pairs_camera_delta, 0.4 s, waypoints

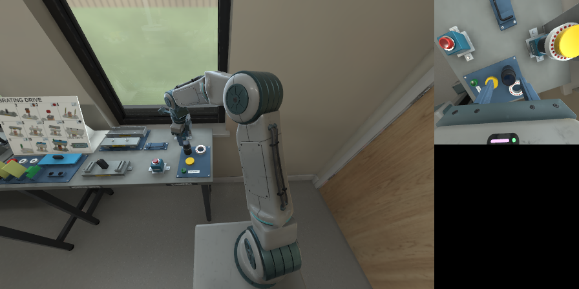R -165 -28 722, -4 67 74, 25 -71 65, 57. Base. Camera 1420, 0 -69 -73

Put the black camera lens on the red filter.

position x=+4 y=+40 z=+50 rotation rx=-0.3 ry=+1.1 rz=-1.2 | base forward=+0 left=+0 turn_left=+0.0
